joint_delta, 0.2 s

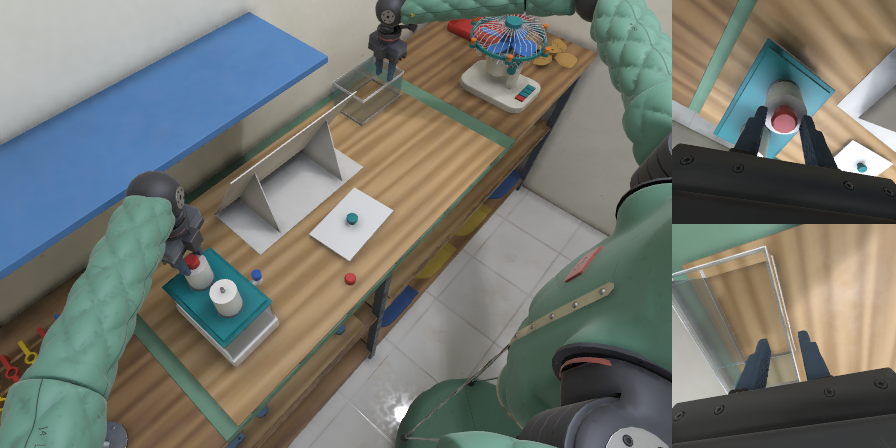R joints 92 64 -108 82 -87 74 -63, 822 -605 155, 0 0 -100, -99 16 0, 34. L joints 99 48 -107 104 93 -78 -109, 778 237 241, 0 0 -100, 28 -96 0, 40. Torso joints 774. Base. Camera 278 432 1021, 33 -46 -82, -82 -57 0

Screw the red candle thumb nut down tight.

R500500500500500501500500 L510498489500506504697500 T499 B500500500
